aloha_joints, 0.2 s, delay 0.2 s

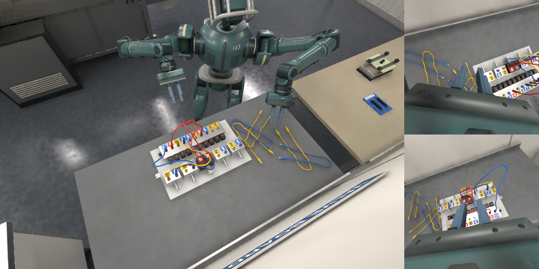R joints 109 59 -76 115 -94 72 34, 501 -186 1255, 68 33 -65, 44 -90 0, 23. L joints 144 50 -127 109 -85 66 54, 518 248 1195, 56 0 -83, 2 -100 1, 23. Torso joints 428. Base. Camera 1060 -34 1955, -50 -4 -87, -10 100 1
[2.508, 0.874, -2.212, 1.897, -1.477, 1.151, 0.951, 0.21, 1.909, 1.033, -1.318, 2.000, -1.642, 1.259, 0.600, 0.21, 0.428, 0.000, 0.000, 0.000]

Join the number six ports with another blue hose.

[2.332, 0.834, -2.158, 1.691, -1.413, 1.374, 1.140, 0.21, 1.909, 1.032, -1.319, 2.000, -1.642, 1.259, 0.601, 0.21, 0.428, 0.000, 0.000, 0.000]
